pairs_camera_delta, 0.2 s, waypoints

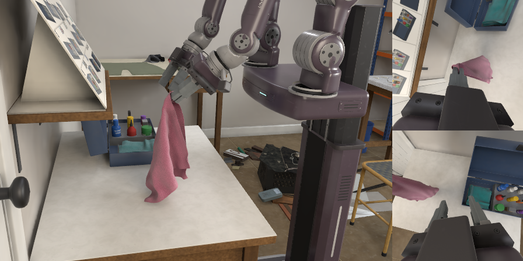R -90 -148 1229, -56 83 -1, -56 -37 74, 53. L -50 -92 1012, -76 56 33, 64 57 51, 2. Base. Camera 574, 3 -94 -35

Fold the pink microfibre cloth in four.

R: position x=-2 y=+17 z=+18 rotation rx=+7.2 ry=-12.5 rz=+4.8 grip=-1 | L: position x=-2 y=-16 z=-9 rotation rx=-10.6 ry=-7.0 rz=+5.7 grip=-2 | base forward=+0 left=+0 turn_left=+0.0
